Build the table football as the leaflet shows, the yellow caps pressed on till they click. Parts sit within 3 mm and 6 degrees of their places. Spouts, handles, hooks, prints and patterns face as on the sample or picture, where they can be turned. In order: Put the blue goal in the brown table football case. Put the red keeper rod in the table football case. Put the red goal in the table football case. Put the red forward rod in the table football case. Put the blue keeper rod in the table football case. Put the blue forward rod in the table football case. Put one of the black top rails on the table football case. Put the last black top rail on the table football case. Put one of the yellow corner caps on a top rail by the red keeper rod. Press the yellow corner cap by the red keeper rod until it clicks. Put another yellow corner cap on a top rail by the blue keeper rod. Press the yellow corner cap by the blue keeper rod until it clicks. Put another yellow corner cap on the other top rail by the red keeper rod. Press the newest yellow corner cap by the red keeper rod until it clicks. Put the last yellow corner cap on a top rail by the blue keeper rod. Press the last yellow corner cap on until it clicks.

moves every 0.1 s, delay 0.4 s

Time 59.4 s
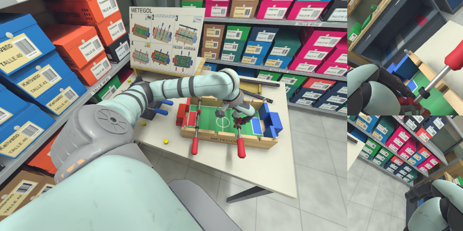C553 R618555267500600500574500567081t513490603i518589604m503590605e604505176 L553611322501600504402501519008t512473604i518453606m501452605e461585342 E548549

L499508499e500510494
L499509500e499510494
L499506500e499505497
L498502499
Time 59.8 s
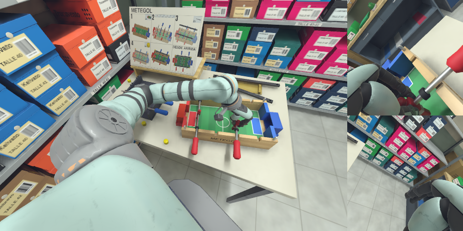C553 R618555267500600500574500567081t513490603i518589604m503590605e604505176 L553616322501600505402500519008t511473604i518454606m502452605e460587341 E548549

L498500499
hold
hold
Lt502480493i499515494m501507497
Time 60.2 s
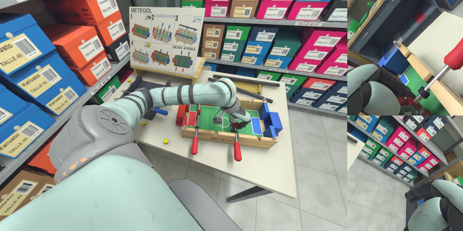C553 R618555267500600500574500567081t513490603i518589604m503590605e604505176 L553620322501600505402500519008t512473604i518453606m502452605e459590339 E548549

Lt501500500i500501500m500501500
Lt500501500i500499500m500499500
Lt499501500i499499500m500499500
Lt500501499i499499499m500498499
Lt500502499i500498499m500498499
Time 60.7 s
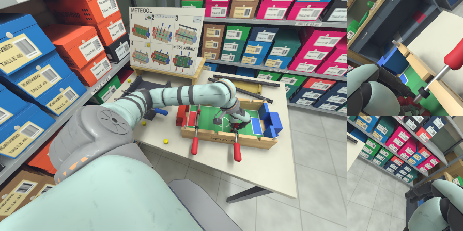C553 R618555267500600500574500567081t513490603i518589604m503590605e604505176 L553620322501600505402500519009t512473604i519453606m502452605e459590339 E548549

Lt500502499i500498499m500498499
hold
Lt500506501i500491500m500493501
L500497499t501505501i500491500m501492501
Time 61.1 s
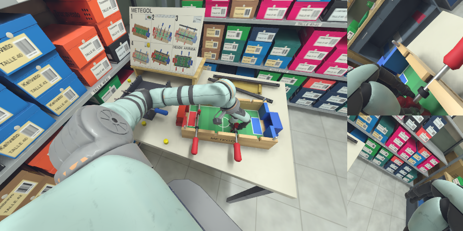C553 R618555267500600500574500567081t513490603i518589604m503590605e604505176 L553620322501600505402500519014t512476604i518450606m502449605e460590339 E548549

L500493499i500493500
L499487500t501501500
L499477501500499500500
L499466502500498500500
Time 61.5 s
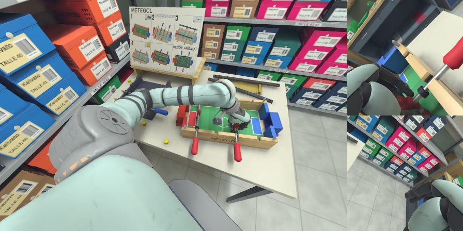C553 R618555267500600500574500567081t513490603i518589604m503590605e604505176 L553620322501600505402500519025t512480604i518443606m502443605e460590339 E548549

L499465507499495500500t500504500i500496500m500496500
L499473515499490500500
L499480522499486500500
L499484526499483500500
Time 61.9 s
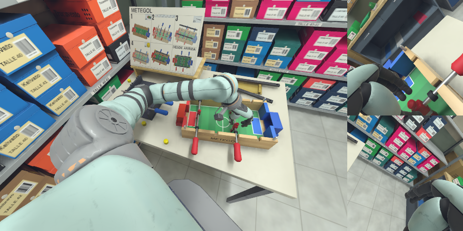C553 R618555267500600500574500567081t513490603i518589604m503590605e604505176 L553610323501600505402500518029t513481604i518440605m503440606e461584342 E548549

L499487528499482500500
L499487528499482500500
L499487527499482500500
L499488524499484499500e502495502
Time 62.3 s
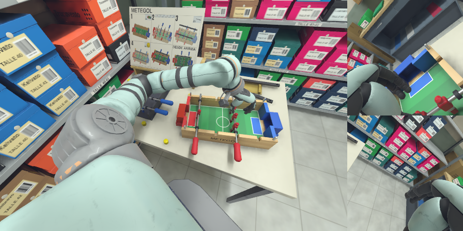C553 R618555267500600500574500567081t513490603i518589604m503590605e604505176 L553601330500600504400500501036t513485604i518436606m503436606e461579345 E548549

L499490519499487499500
L499493513500491500500
L499495507500495500500
hold
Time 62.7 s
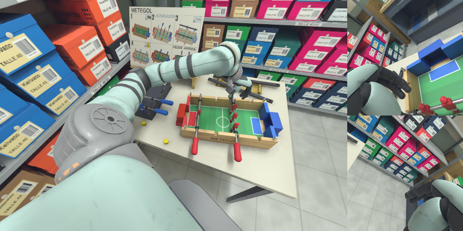C553 R618555267500600500574500567081t513490603i518589604m503590605e604505176 L553596344499600501404500471036t513485604i518436606m503436606e460573347 E548549

hold
hold
hold
hold
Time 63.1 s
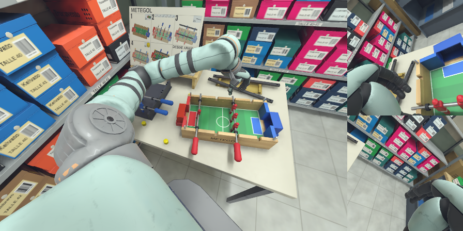C553 R618555266500600500574500567081t513490603i518589604m503590605e604505176 L553594348500600500407500462036t513485604i518436606m503436606e461572348 E548549

B500500504
B500501512
B500502521
B500503530
B500504538
B501505545
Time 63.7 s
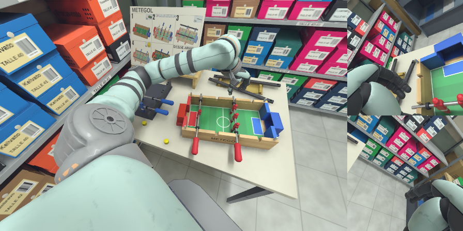C553 R618555267500600500574500567081t513490603i518589604m503590605e603505176 L553594348499600500407500463036t513485604i518436606m503436606e460572348 E548549

B501505552
B500505558
B500506564
B500507569
